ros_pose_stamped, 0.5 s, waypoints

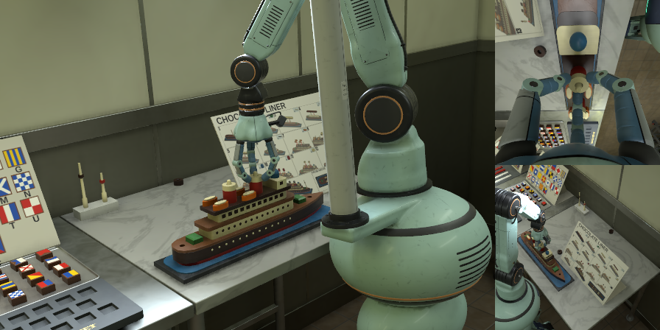R 255 150 988, 0 1 -100, -86 51 0, 28, tips 0 -20 146, 21 12 146, -19 11 147. Base. Camera -777 988 1430, 75 -59 -30, -63 -77 -6
pose: {position: {x: 0.2546, y: 0.1501, z: 0.9880}, orientation: {x: -0.494, y: 0.869, z: 0.003, w: 0.003}}
gripper: {position: 0.0276}
thumb: {thumb_x: 0.0000, thumb_y: -0.0200, thumb_z: 0.1462}
index: {index_x: 0.0205, index_y: 0.0118, index_z: 0.1463}
middle: {middle_x: -0.0187, middle_y: 0.0111, middle_z: 0.1465}
base: {forward: 0.0000, left: 0.0000, turn_left: 0.000}

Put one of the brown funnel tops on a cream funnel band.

pose: {position: {x: 0.2550, y: 0.1497, z: 0.9872}, orientation: {x: -0.494, y: 0.869, z: 0.003, w: 0.003}}
gripper: {position: 0.0465}
thumb: {thumb_x: 0.0000, thumb_y: -0.0309, thumb_z: 0.1462}
index: {index_x: 0.0266, index_y: 0.0155, index_z: 0.1462}
middle: {middle_x: -0.0275, middle_y: 0.0166, middle_z: 0.1466}
base: {forward: 0.0000, left: -0.0002, turn_left: 0.000}
